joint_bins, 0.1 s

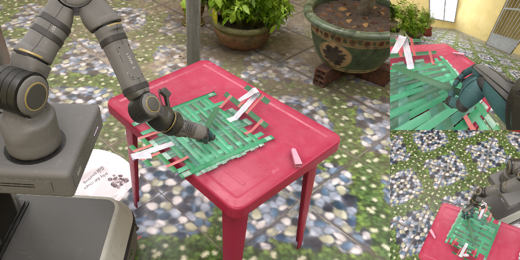R joints 113 -48 123 135 -34 -44 104, 465 128 552, 15 51 -85, 96 -28 0, 6, tips 15 26 91, 16 50 92, 5 38 53. Torso joints 252. Camera 524 -772 1301, -7 78 -62, 100 8 0

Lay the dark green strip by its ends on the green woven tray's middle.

127 120 131 126 134 125 129 0 128 128 128 128 128 128 128 128 128 128
